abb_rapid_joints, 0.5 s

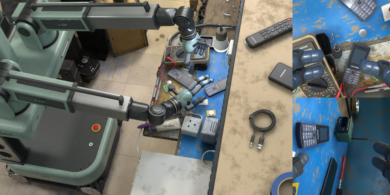R joints 1 85 190 73 -52 -84, 805 -2 87, 60 75 -28, 18 21 96, 90, tips 0 -55 146, 12 52 147, -12 52 147. L joints -5 102 261 1 -94 79, 746 112 113, 13 -2 -99, -28 -96 -2, 43, tips 0 31 130, 12 -30 131, -12 -30 131. Torso joints 464. Camera 995 -985 1614, -23 50 -84, 97 23 -13
T_ROB_R: MoveAbsJ [1.3,84.6,190.4,73.5,-52.3,-83.7], vmax, fine, tool0;
T_ROB_R: g_MoveTo 90.1;
T_ROB_R: Set_thumb [0.0,-55.3,145.9];
T_ROB_R: Set_index [11.5,51.8,146.6];
T_ROB_R: Set_middle [-11.5,51.8,146.6];
T_ROB_L: MoveAbsJ [-4.6,102.0,260.7,0.6,-94.4,78.5], vmax, fine, tool0;
T_ROB_L: g_MoveTo 43.1;
T_ROB_L: Set_thumb [0.0,30.7,129.6];
T_ROB_L: Set_index [11.5,-29.5,130.7];
T_ROB_L: Set_middle [-11.5,-29.5,130.6];
Set_torso [464.4];

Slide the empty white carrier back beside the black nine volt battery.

T_ROB_R: MoveAbsJ [1.6,85.1,199.8,69.6,-56.0,-82.0], vmax, fine, tool0;
T_ROB_R: g_MoveTo 89.6;
T_ROB_R: Set_thumb [0.0,-54.1,145.0];
T_ROB_R: Set_index [11.5,52.8,146.6];
T_ROB_R: Set_middle [-11.5,52.8,146.6];
T_ROB_L: g_MoveTo 42.9;
T_ROB_L: Set_thumb [0.0,30.6,129.7];
T_ROB_L: Set_index [11.5,-29.1,130.6];
T_ROB_L: Set_middle [-11.5,-29.6,130.5];
